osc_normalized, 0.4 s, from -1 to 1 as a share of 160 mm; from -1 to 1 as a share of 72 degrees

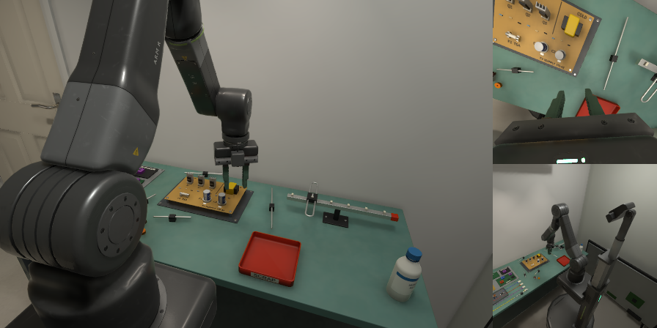R 486 -47 138, 0 -1 -100, 47 -88 1, 39. Base. Camera -127 -263 549, 84 26 -47, 30 -95 3

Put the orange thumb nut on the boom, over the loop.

[-0.284, 0.507, -0.075, 0.006, 0.000, 0.148, 0.29, 0.000, 0.000, 0.000]
